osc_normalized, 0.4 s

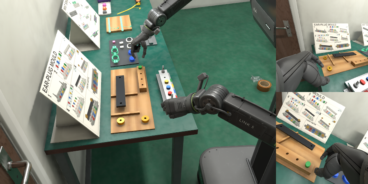R 532 -312 85, 0 26 -97, 100 2 0, 16, tips 13 19 104, 13 60 105, 6 36 62, -9 34 56, -18 33 50. L 419 111 153, 8 -65 -75, -99 -13 1, 18, tips 12 -18 104, 13 -61 106, 5 -36 62, -9 -34 55, -18 -33 50. Base. Camera 494 777 812, 4 -75 -66, -100 1 -7

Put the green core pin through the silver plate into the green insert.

[-0.003, 0.131, -0.182, 0.000, 0.000, 0.000, 0.58, 0.000, 0.000, 0.000, 0.000, 0.000, 0.000, 0.000, 0.000, 0.000, 0.000, 0.000, 0.000, 0.000, 0.000, 0.000, 0.000, 0.000, 0.000, 0.000, 0.000, 0.000, 0.54, 0.000, 0.000, 0.000, 0.000, 0.000, 0.000, 0.000, 0.000, 0.000, 0.000, 0.000, 0.000, 0.000, 0.000, 0.000, 0.000, 0.000, 0.000]
